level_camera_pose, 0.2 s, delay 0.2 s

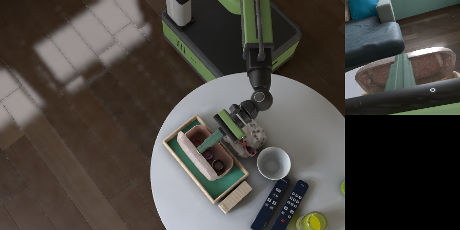R 33 1436 362, -78 30 -56, -58 0 81, 0. Camera 1616, -4 95 32, 100 5 0
R508859341422530444442500581000

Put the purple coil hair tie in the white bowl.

R511865341436540434436519574015
